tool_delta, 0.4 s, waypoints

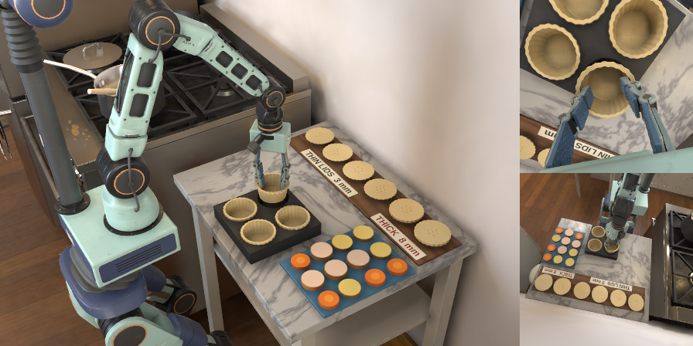R -10 1042 1294, 0 100 0, -96 0 28, 54. Base. Camera 1941, -3 62 79, 100 4 0

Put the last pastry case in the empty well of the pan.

R500500537 B500500500
